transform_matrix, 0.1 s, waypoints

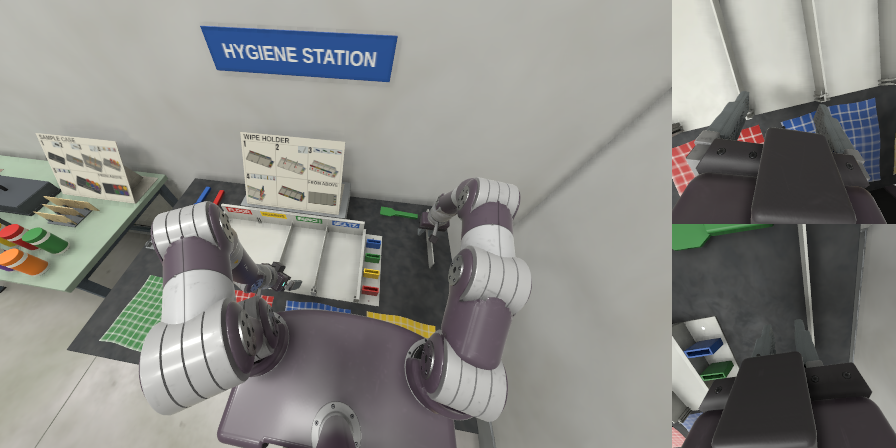R 568 -269 107, 18 0 -98, 0 -100 0, 31. L 289 233 117, 40 -18 -90, -38 -92 2, 94. Base. Camera 14 11 873, 57 9 -82, 16 -99 0
right matrix: 0.984 0.001 0.178 0.568 0.000 -1.000 0.004 -0.269 0.178 -0.004 -0.984 0.107; gripper: 0.031
left matrix: 0.834 -0.381 0.398 0.289 -0.337 -0.924 -0.179 0.233 0.437 0.015 -0.899 0.117; gripper: 0.094
base: 0.000 0.000 0.000

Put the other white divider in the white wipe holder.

right matrix: 0.988 -0.003 0.155 0.581 -0.002 -1.000 -0.002 -0.291 0.155 0.001 -0.988 0.103
left matrix: 0.836 -0.377 0.399 0.289 -0.333 -0.926 -0.178 0.233 0.436 0.016 -0.900 0.117
base: 0.001 0.000 0.001
